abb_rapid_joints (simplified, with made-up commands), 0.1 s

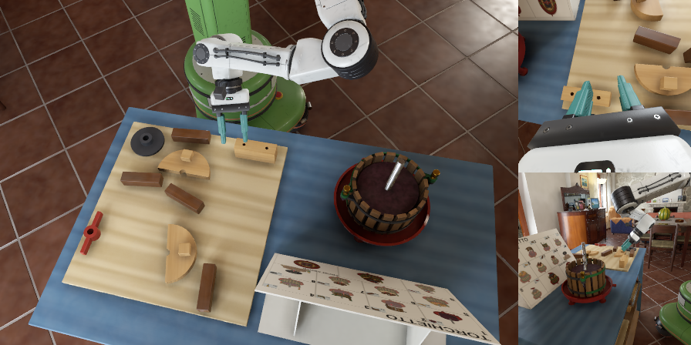R joints 22 75 119 126 -23 -98 60, 478 -362 113, 54 -41 -74, -61 -79 0, 46. Torso joints 485. Base. Camera 999 -658 1014, -39 27 -88, 65 76 -5
MoveAbsJ [21.8,74.9,119.5,126.1,-23.0,-98.0,60.4], v10, fine, tool0;
g_MoveTo 46.2;
Set_torso [485.0];
Set_base [0.0,0.0,0.0];

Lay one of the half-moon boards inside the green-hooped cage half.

MoveAbsJ [29.5,72.3,118.7,122.2,-20.1,-98.0,62.2], v400, fine, tool0;
